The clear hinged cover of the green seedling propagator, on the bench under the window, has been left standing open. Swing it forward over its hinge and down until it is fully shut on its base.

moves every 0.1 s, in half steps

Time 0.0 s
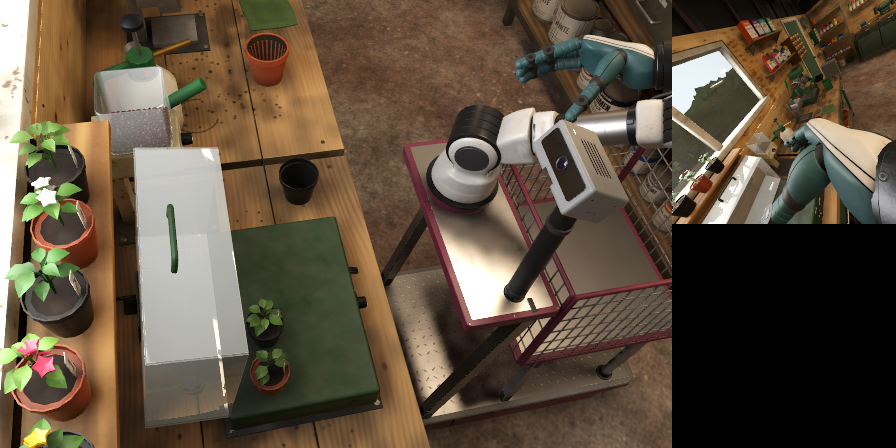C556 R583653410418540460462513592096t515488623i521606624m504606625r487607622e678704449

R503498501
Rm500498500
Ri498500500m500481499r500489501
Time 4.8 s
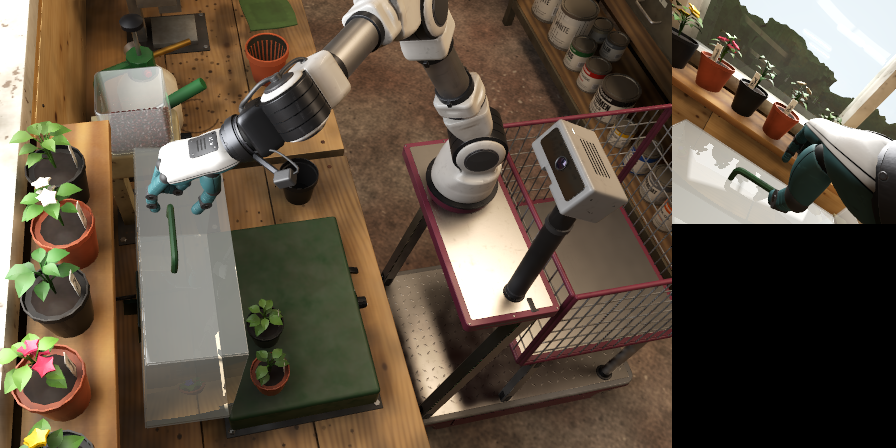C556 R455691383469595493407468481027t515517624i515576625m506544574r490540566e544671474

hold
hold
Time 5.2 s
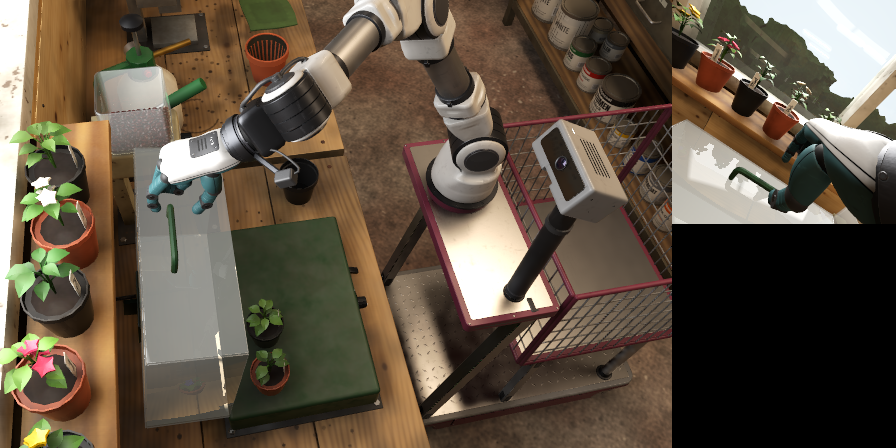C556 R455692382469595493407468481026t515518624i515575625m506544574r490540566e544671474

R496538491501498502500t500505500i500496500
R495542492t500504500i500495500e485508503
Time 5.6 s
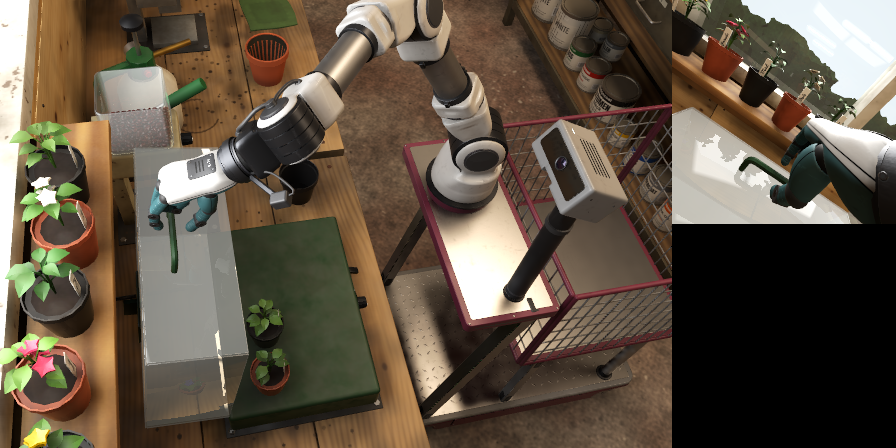C556 R453701381469595494407468480017t515524624i515570625m506543574r490540566e542672475

R497526495t500504500i500495500
R498518497t500504500i500495500
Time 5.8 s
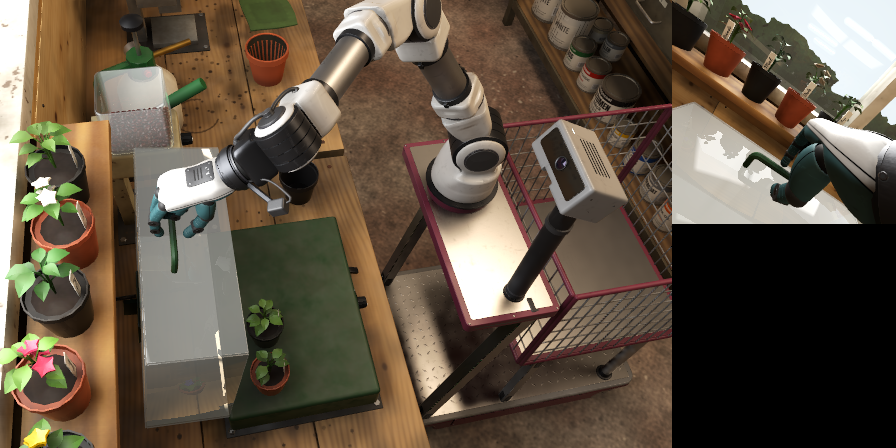C556 R452705380468595494407468480014t515526624i515567625m506543574r490540566e541672474

R500506500t500504500i500495500
Rt500504500i500495500
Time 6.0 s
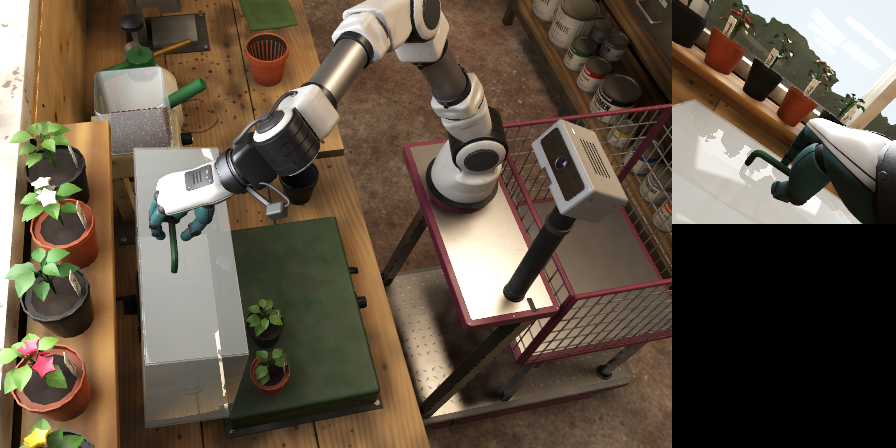C556 R452706380468595494407468480010t515529624i515564625m506543574r490540566e541673474

Rt500504500i501495500
Rt500504500i501495500
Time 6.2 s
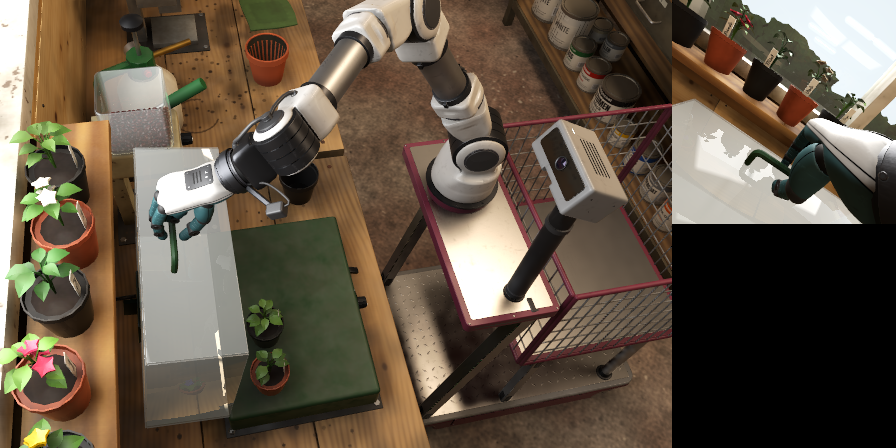C556 R452706380468595493407468480006t515531624i516561626m506543574r490540566e541673474

Rt500504500i501495500
Rt500504500i500495500
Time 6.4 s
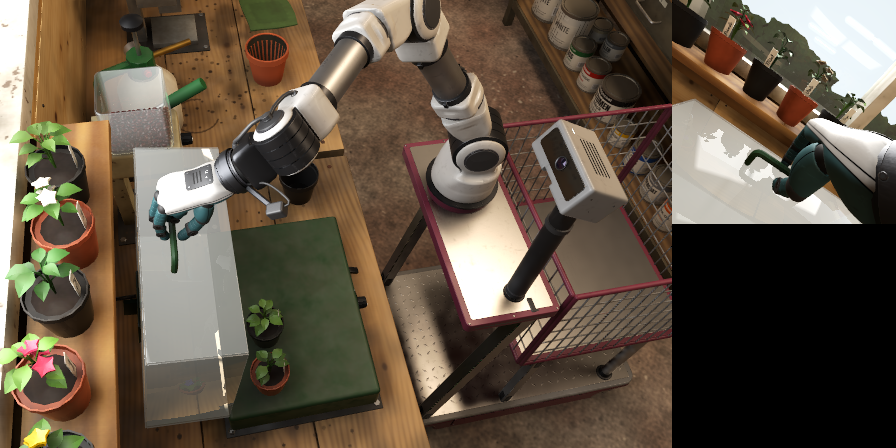C556 R452706380468595494407468480002t515533624i516558626m506543574r490540566e541673474

Rt500504500i500495500
Rt500504500i501495500
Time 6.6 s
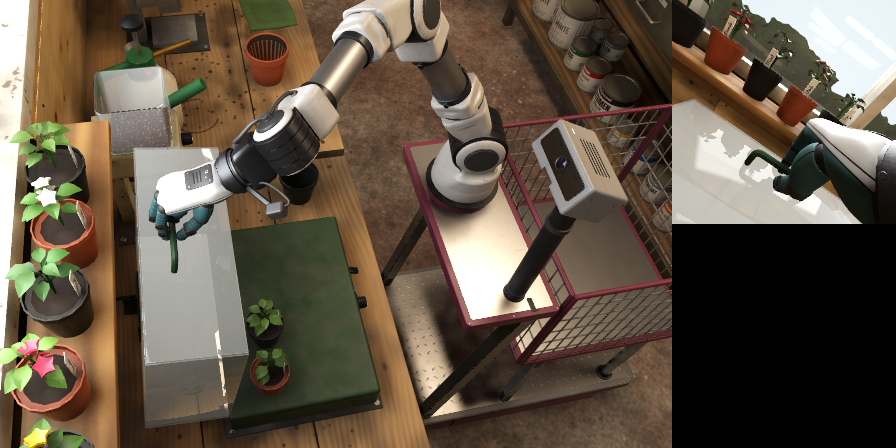C556 R452706380468595493407468480000t515536624i516556626m506543574r490540566e541673474

R504498500t500504500i500500499
R515498502t500504500i500500499
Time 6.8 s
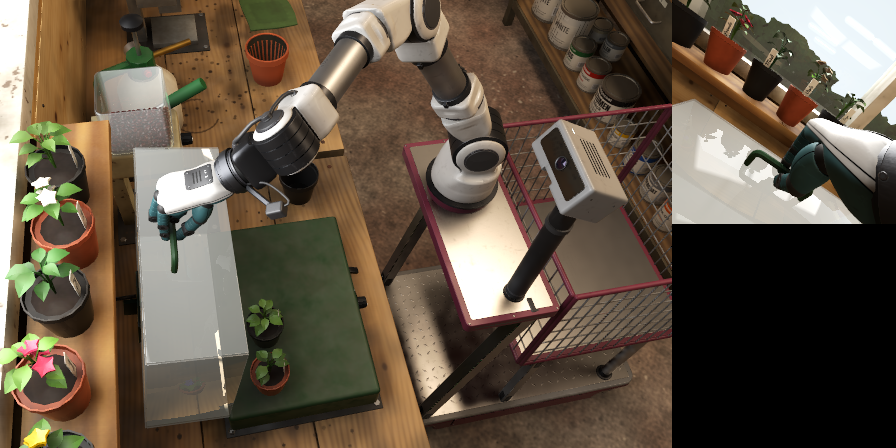C556 R452706380468595494407468480000t515538624i516556626m506543574r490540566e541672474

R529496505501504502500t500504500
R546492509502506503500t500503499i501493498
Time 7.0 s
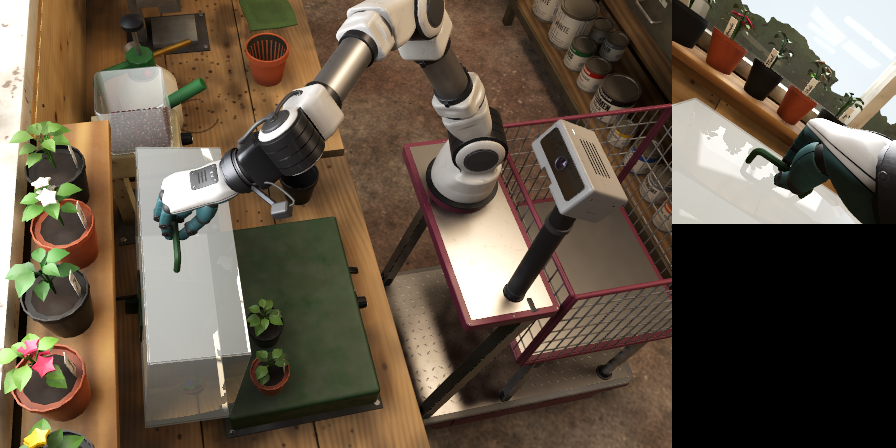C556 R454706381468595494407467481000t515541624i516558626m506544574r490540566e544671475

R561494511502508506500t501515493i503479492m500500498r500500498e547474510
R579496516502510506500t504528485i507466483m500500497r500500497
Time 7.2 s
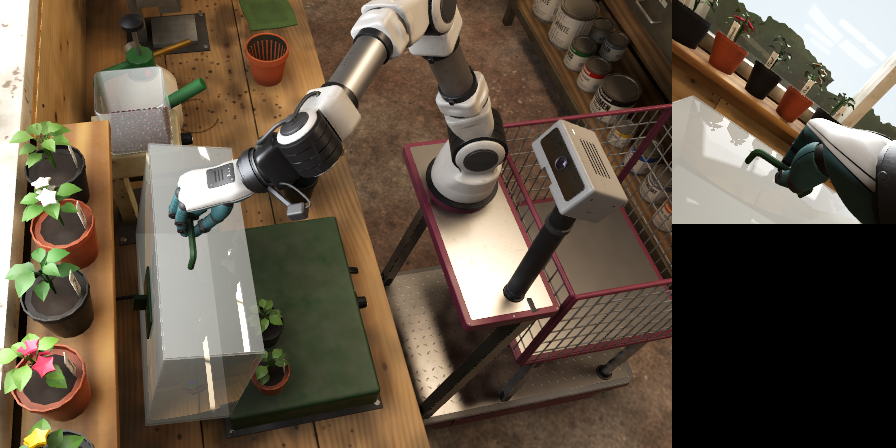C556 R460705382466594496408466484000t515543623i516554625m506544574r490540566e549668476

R587502518503512508500t506537476i509461474m500500497r500500497
R597506518503512508500m500500497r500500497
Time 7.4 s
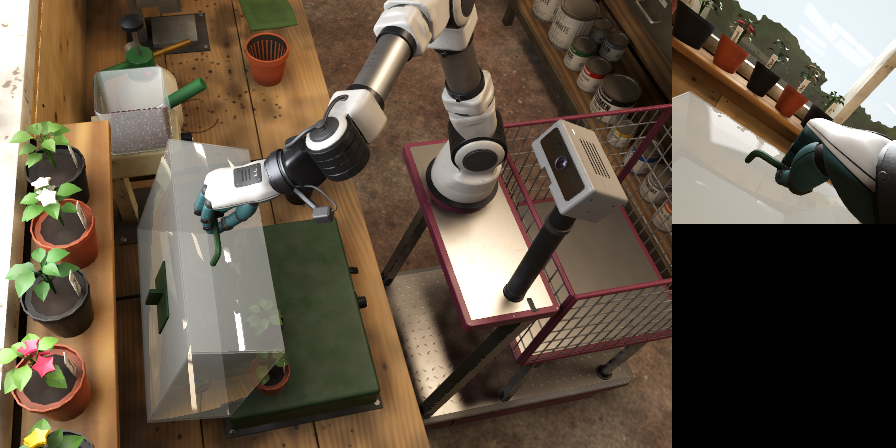C556 R469706384463593498408463487000t516544623i517552624m506544572r490540564e558664477

R598512520503514508500i508464476m500500497r500500497
R597518521503514508500m500500497r500500497
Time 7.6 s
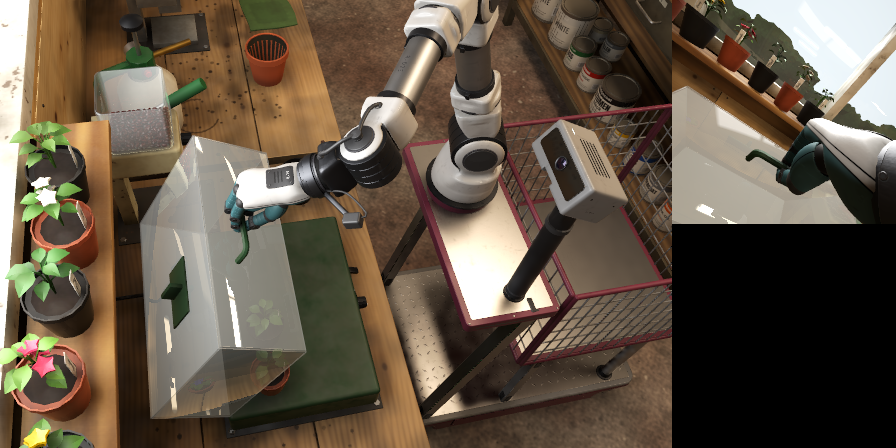C556 R477708386461592499408461490000t515544622i517551624m506544570r490540562e568661476

R596522519503514508500m500500497r500501497
R593530519503514508500m500500497r500501497
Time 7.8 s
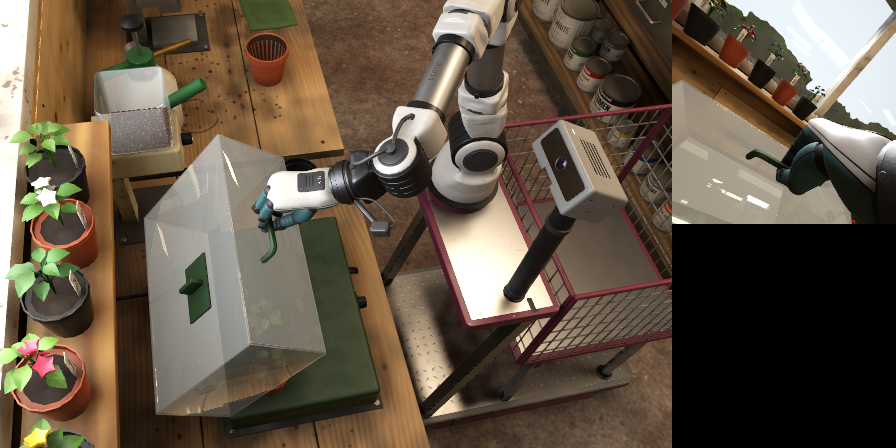C556 R489711388457590503410457496000t515544622i517552624m506544568r490541560e577659476

R591534520504514507500m500500497r500501497
R588540519504514507500t506535478i508464475m500500497
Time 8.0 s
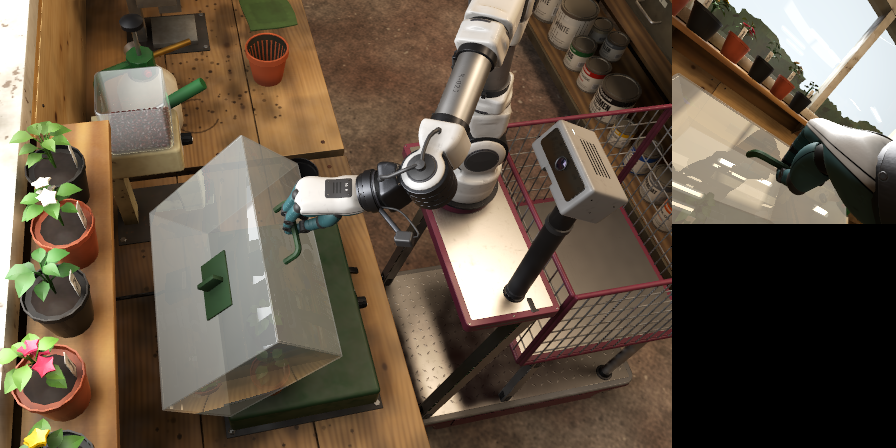C556 R499716390455589506411455500000t515545622i517552624m506544566r490541558e583658475

R584546520504514507500m500500497r500501498
R581552519504514507500m500501498e487502491
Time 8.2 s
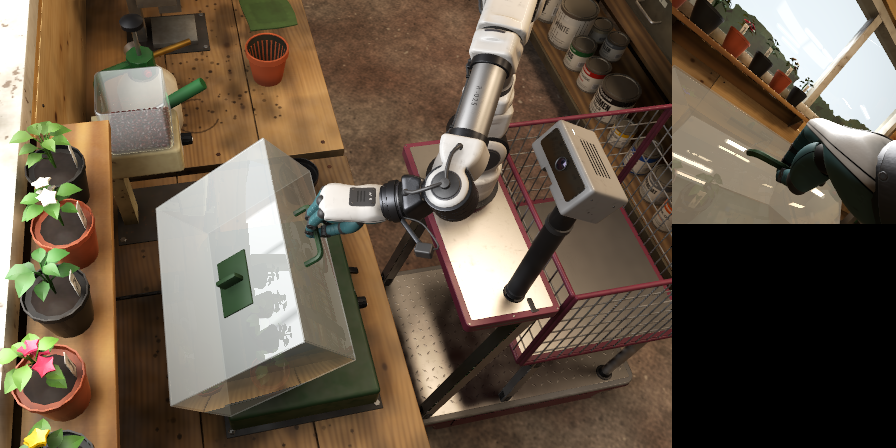C556 R507722392452587510412452504000t515544622i517551624m506544564r490542557e586657475

R578558519504514507500r500501499
R573562517504514507500m500501499
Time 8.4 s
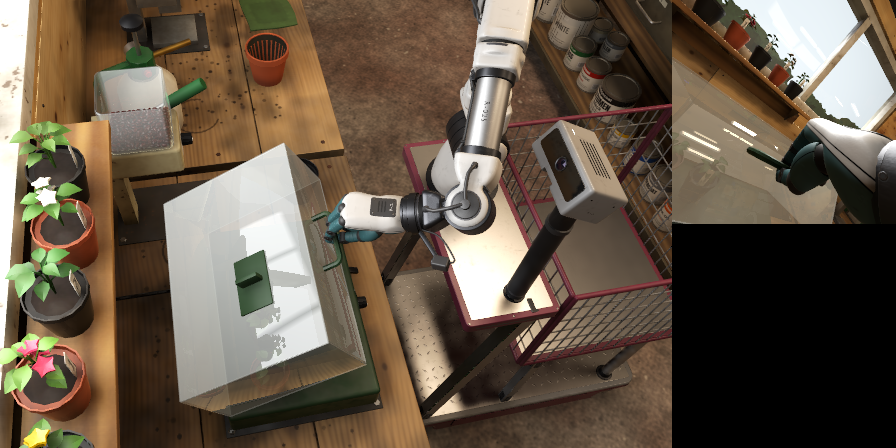C556 R515729394450586513414449507000t515544623i517551624m506545563r490542556e582658473

R567564516504514507500r500501500
R562568515504516507500
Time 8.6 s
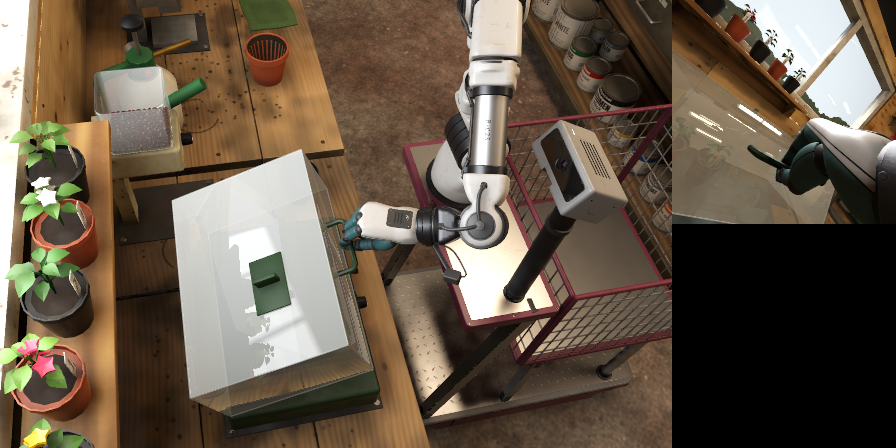C556 R520734395449584516416447510000t516544623i517551624m506545563r490543556e575660469

R555566512504514507500
R547560510505512504500
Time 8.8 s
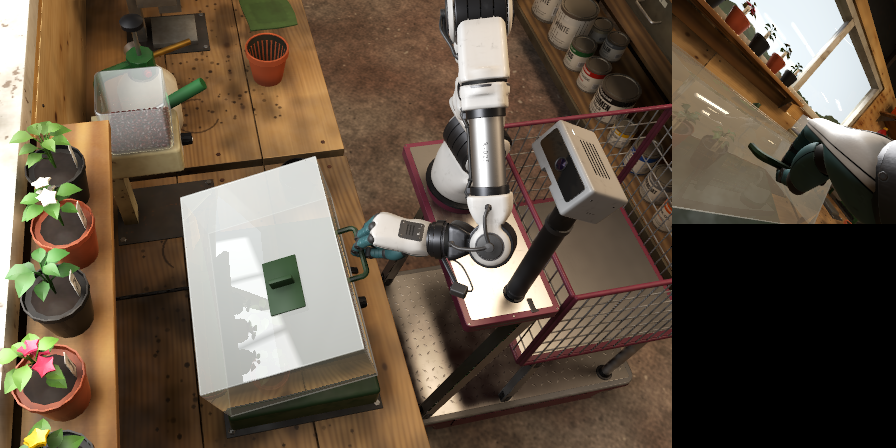C556 R527744397447582521419444514000t515544622i517551624m506545563r490543556e568663463

R540556510505512504500e473524439
R533546510504510502500e497516447
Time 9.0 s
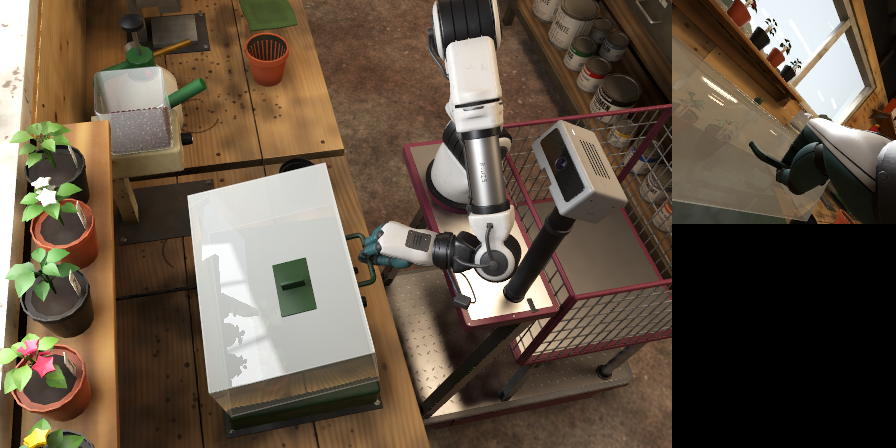C556 R530750398446581524420442517000t515544622i517552624m506545563r490543556e564666456

R526538507503508501500i508463475e505512456
R520526506501506502500e506510468
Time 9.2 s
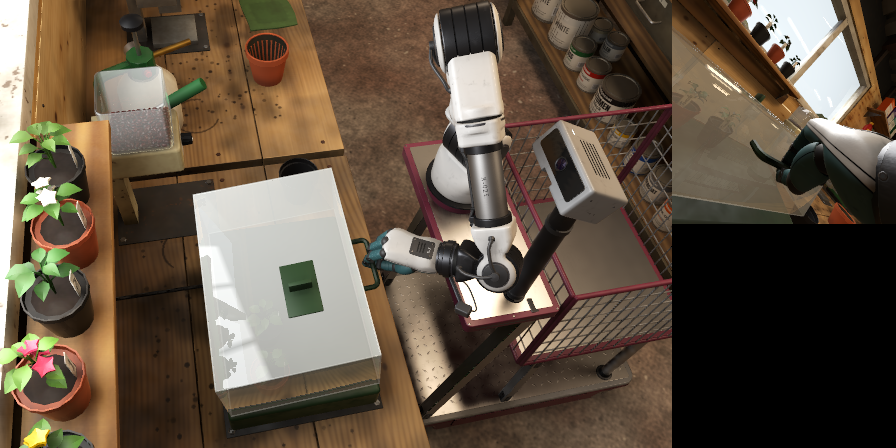C556 R533755398446580526421441518000t515544622i517551624m506545563r490543556e564667451

R516518506501504502500e505506478
R513510506i508463474e507502486
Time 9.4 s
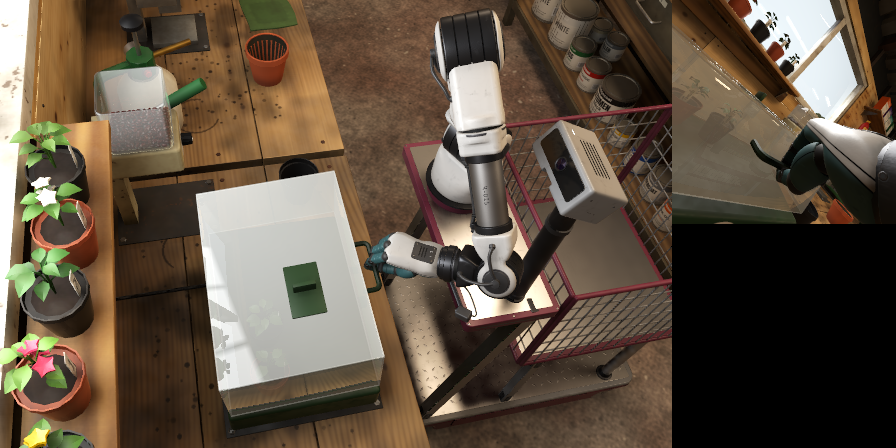C556 R534758398445579527422440519000t515545622i517552624m506545563r490543556e565668448

R512506504502502499500e511500491
R510504505e512500492
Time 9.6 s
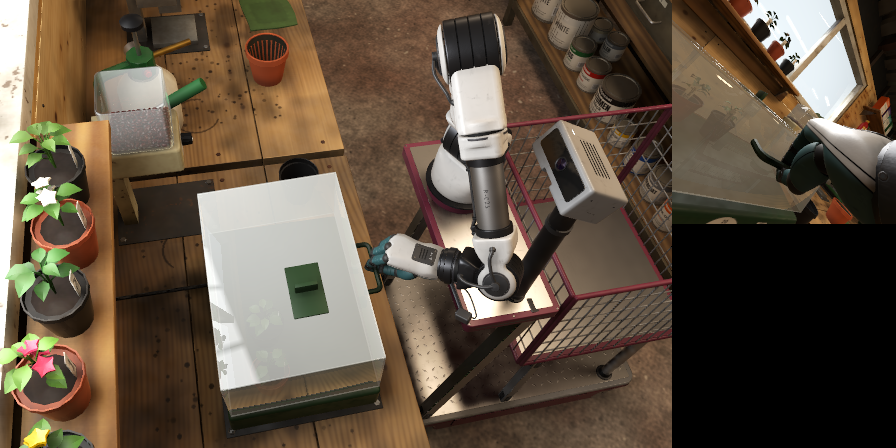C556 R534759398446579528422440519000t515545622i517552624m506545563r490543556e566668447

R510504505500502500500e510500494
R510504505500502500500e512500492
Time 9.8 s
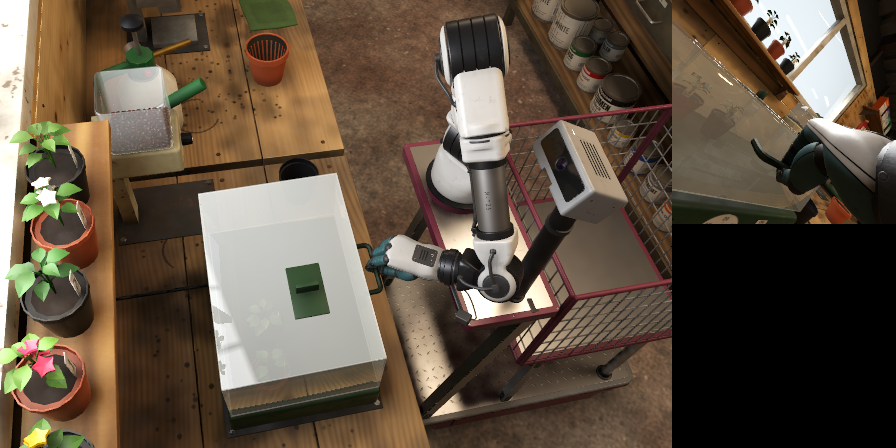C556 R534760398445579528423440520000t515545622i517552624m506545563r490543556e566668446

R510504505e511500491
R510504505500502500500e505502492
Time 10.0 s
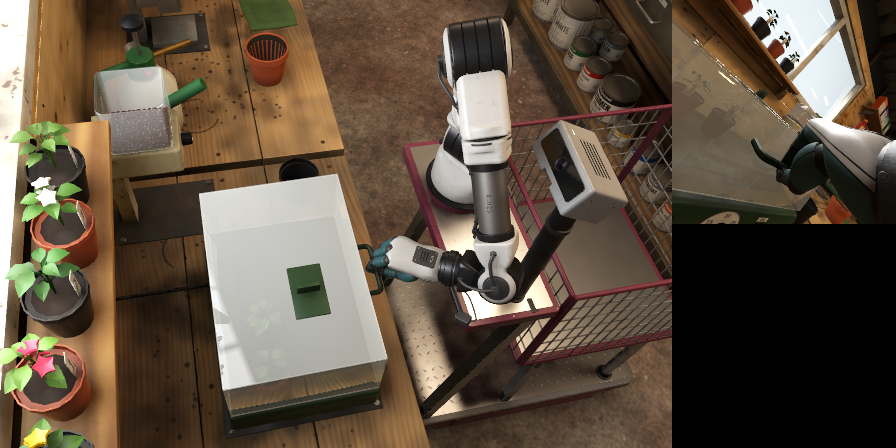C556 R535761399445579528423439520000t515545622i517552624m506545563r490543556e567668445

R510506505e500504493
R510506505
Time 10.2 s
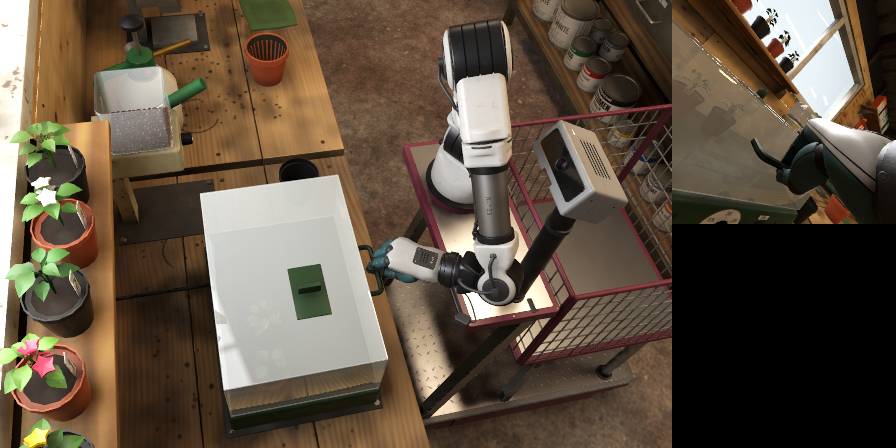C556 R535761399445579529423439520000t515545622i517552624m506545563r490543556e567669444

R510506505
hold
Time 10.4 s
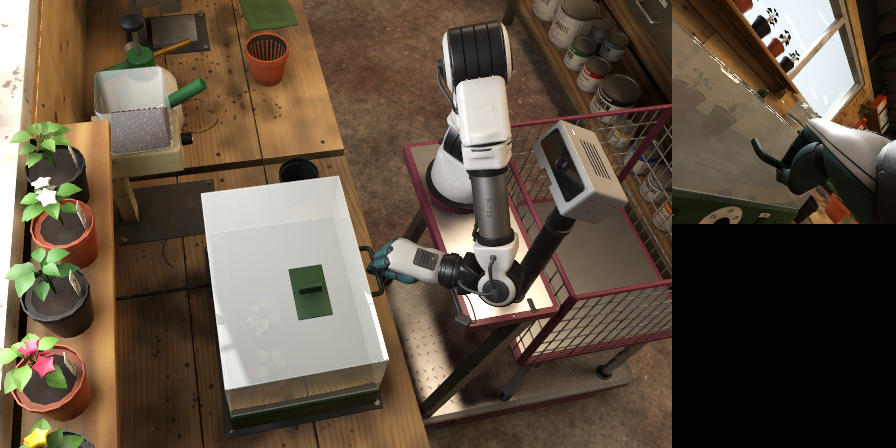C556 R535762399445579529423439520000t515545622i517552624m506545563r490543556e567669443

hold
R509500503t505527485i506470483
R508502502t501510496i501489496
